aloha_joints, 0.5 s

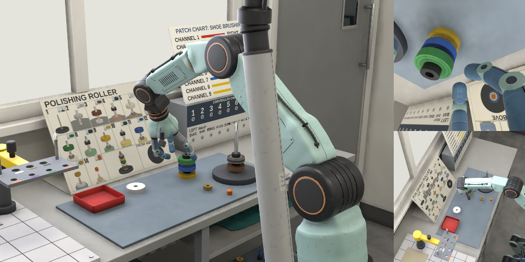R joints -2 32 75 -29 57 -3, 606 -78 896, 14 -40 -90, 94 34 0, 58, tips 0 -79 146, 13 7 147, -13 8 146. Torso joints 163. Base. Camera -673 877 1457, 74 -61 -29, -64 -77 0
[-0.038, 0.566, 1.306, -0.514, 0.997, -0.047, 0.41, 0.000, -0.079, 0.146, 0.013, 0.007, 0.147, -0.013, 0.008, 0.146, 0.163, 0.000, 0.000, 0.000]

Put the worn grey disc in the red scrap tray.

[0.059, 0.376, 1.599, -0.524, 0.866, -0.083, 0.41, 0.000, -0.079, 0.146, 0.014, 0.007, 0.147, -0.014, 0.008, 0.146, 0.163, 0.000, 0.000, 0.000]
